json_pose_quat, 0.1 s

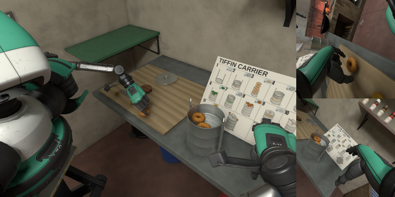R 651 38 278, 8 38 -92, 20 90 39, 96, tips 15 -12 123, 21 106 124, 4 106 125, -13 107 122, -28 104 102. L 269 454 49, 37 20 -91, -46 89 0, 47, tips 15 -5 124, 15 -89 125, 7 -43 74, -10 -40 66, -22 -39 59. Base. Camera 483 -313 706, -19 78 -60, 98 16 -10
{"right": {"position": [0.651, 0.038, 0.278], "rotation": [0.021, 0.105, 0.975, 0.196], "gripper": 0.096, "thumb": [0.015, -0.012, 0.123], "index": [0.021, 0.106, 0.124], "middle": [0.004, 0.106, 0.125], "ring": [-0.013, 0.107, 0.122], "little": [-0.028, 0.104, 0.102]}, "left": {"position": [0.269, 0.454, 0.049], "rotation": [0.210, -0.230, 0.949, 0.052], "gripper": 0.047, "thumb": [0.015, -0.005, 0.124], "index": [0.015, -0.089, 0.125], "middle": [0.007, -0.043, 0.074], "ring": [-0.010, -0.040, 0.066], "little": [-0.022, -0.039, 0.059]}, "base": [0.000, 0.000, 0.000]}

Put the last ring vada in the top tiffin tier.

{"left": {"position": [0.269, 0.454, 0.035], "rotation": [0.211, -0.231, 0.949, 0.052], "thumb": [0.015, -0.004, 0.124], "middle": [0.007, -0.044, 0.074], "little": [-0.021, -0.039, 0.059]}}
